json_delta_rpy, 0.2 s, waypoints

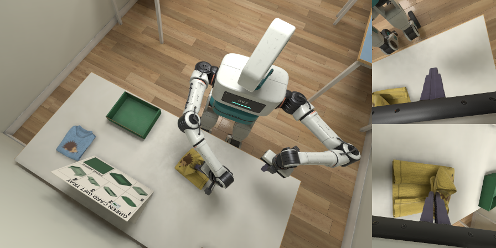R 479 -93 68, -17 -49 -86, -28 -81 52, 4. L 381 223 182, 0 0 -100, 38 93 0, 0. Base. Camera 679 -119 1196, -35 -11 -93, -36 93 3

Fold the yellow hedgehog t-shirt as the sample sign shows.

{"right": {"position": {"x": -0.1, "y": -0.9, "z": -0.6}, "rotation": {"roll": 0.2, "pitch": -0.1, "yaw": 0.0}, "grip": 0.02}, "left": {"position": {"x": 0.1, "y": -0.7, "z": 0.2}, "rotation": {"roll": 0.1, "pitch": 0.0, "yaw": 0.2}}, "base": {"forward": -0.2, "left": -0.1, "turn_left": 0.0}}
